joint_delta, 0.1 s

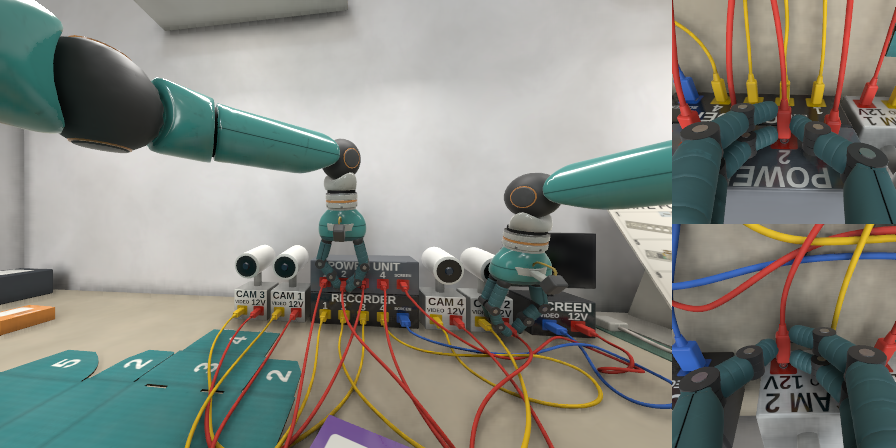R joints 90 56 -72 73 82 -74 -55, 638 -256 879, 22 1 -98, -4 100 0, 8, tips 0 -13 145, 12 12 146, -12 11 146. L joints 107 32 -78 59 87 -82 -42, 640 49 948, 19 0 -98, 3 100 0, 8, tips 0 13 145, 12 -13 146, -12 -12 146. Torso joints 448. Base. Head 7 0. Camera 194 11 1063, 99 12 0, 12 -99 0

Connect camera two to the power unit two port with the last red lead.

R496505502509495509508503t500498500i500502500m500502500 L499504498514491506513504t500502500i500497500m500497500 B500500500
